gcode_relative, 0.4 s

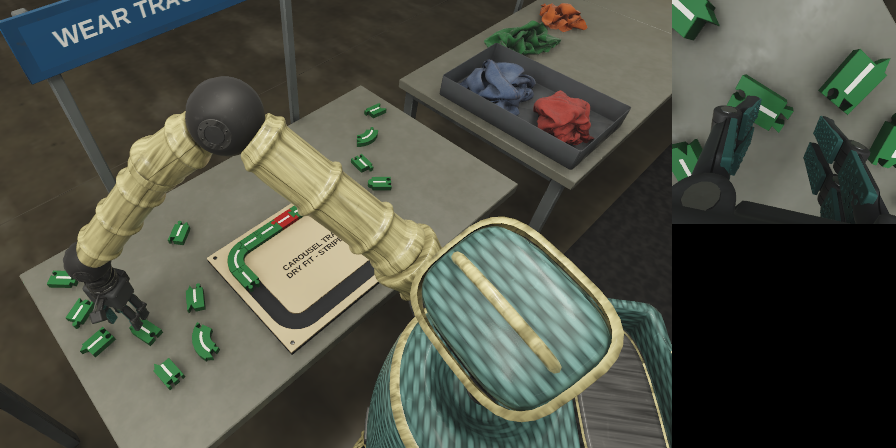R 792 -206 67, -1 0 -100, 99 -13 -1, 57. Base. Camera 221 263 1090, 9 -62 -78, -99 -14 0

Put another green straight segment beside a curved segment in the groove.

G91 G1 X58.5 Y42.3 Z-5.9 A0.1 B0.0 C-16.9 S56.9
